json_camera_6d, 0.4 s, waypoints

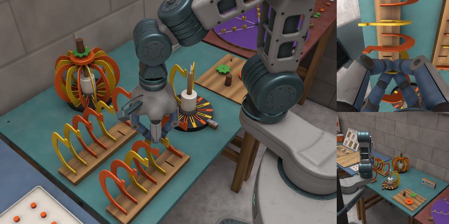R -33 54 797, -1 73 68, -11 -68 72, 5, tips 0 -11 157, 11 0 157, 0 13 156, -12 0 157. Base. Camera 748, 1 -73 -69
{"arm": {"position": [-0.033, 0.054, 0.797], "rotation": [-0.993, 0.073, -0.088, -0.114, -0.681, 0.723], "gripper": 0.005, "thumb": [0.000, -0.011, 0.157], "index": [0.011, 0.000, 0.157], "middle": [0.000, 0.013, 0.156], "ring": [-0.012, 0.000, 0.157]}, "base": [0.000, 0.000, 0.000]}

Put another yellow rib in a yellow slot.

{"arm": {"position": [-0.033, 0.020, 0.765], "rotation": [-0.993, 0.073, -0.088, -0.114, -0.681, 0.723], "gripper": 0.000, "thumb": [0.000, 0.000, 0.151], "index": [-0.007, 0.000, 0.147], "middle": [0.000, -0.002, 0.148], "ring": [0.006, 0.000, 0.147]}, "base": [0.000, 0.000, 0.000]}
